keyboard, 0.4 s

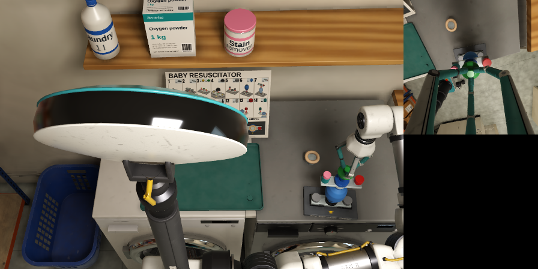R 434 1280 668, 0 100 0, 68 0 -74, 16, tips 0 -14 199, 12 7 199, -13 8 199. Base. Camera 1564, -3 84 54, 100 4 0

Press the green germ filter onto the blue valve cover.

> f8 k1 x15
